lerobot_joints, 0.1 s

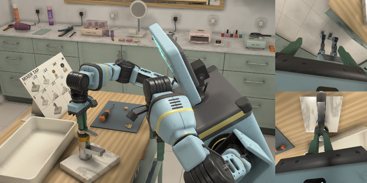R joints 137 27 -90 78 104 -101 -92, 570 -155 1063, 0 0 -100, 58 81 0, 15. L joints 158 49 -80 118 -46 109 -100, 325 208 1182, 0 0 -100, 0 -100 0, 110. Torso joints 381. Base. Camera 516 1082 1825, -13 -89 -45, -99 16 -1
{"right_j1.pos": 136.6, "right_j2.pos": 26.8, "right_j3.pos": -90.1, "right_j4.pos": 78.0, "right_j5.pos": 104.2, "right_j6.pos": -100.9, "right_j7.pos": -91.8, "right_grip.pos": 14, "left_j1.pos": 158.4, "left_j2.pos": 48.8, "left_j3.pos": -80.5, "left_j4.pos": 118.3, "left_j5.pos": -46.2, "left_j6.pos": 109.1, "left_j7.pos": -100.4, "left_grip.pos": 100, "t1.pos": 380.9, "forward.pos": 0.0, "left.pos": 0.0, "turn_left.pos": 0.0}

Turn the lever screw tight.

{"right_j1.pos": 135.8, "right_j2.pos": 26.9, "right_j3.pos": -88.5, "right_j4.pos": 78.1, "right_j5.pos": 103.0, "right_j6.pos": -101.8, "right_j7.pos": -118.4, "right_grip.pos": 14, "left_j1.pos": 158.5, "left_j2.pos": 48.8, "left_j3.pos": -80.4, "left_j4.pos": 118.2, "left_j5.pos": -46.1, "left_j6.pos": 109.2, "left_j7.pos": -100.4, "left_grip.pos": 100, "t1.pos": 380.4, "forward.pos": 0.1, "left.pos": 0.1, "turn_left.pos": 0.0}
